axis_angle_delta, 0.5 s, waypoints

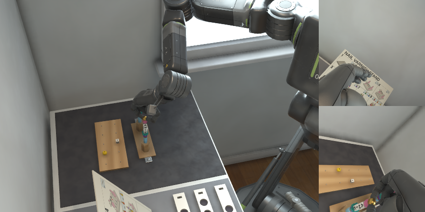R 384 -428 157, -2 0 -100, 25 -97 0, 1, tips 17 34 106, 18 57 108, 7 43 69, -10 40 61, -21 40 54. L 511 105 387, -5 -98 -18, -100 5 1, 96, tips 15 12 123, 21 -106 124, 4 -106 125, -13 -107 122, -28 -104 102. Base. Camera 944 234 1088, -48 -51 -71, -73 69 0

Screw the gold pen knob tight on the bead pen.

right position: 0.0 0.0 0.0; rotation: 0.01 0.00 -1.00 11.1; gripper: 0.0; thumb: 0.1 1.2 -0.6; index: 0.3 -1.2 -0.7; middle: 0.0 0.0 -0.4; ring: 0.0 0.1 -0.3; little: 0.0 0.1 -0.3
left position: 0.2 0.1 -0.1
base: 0.0 0.0 0.0
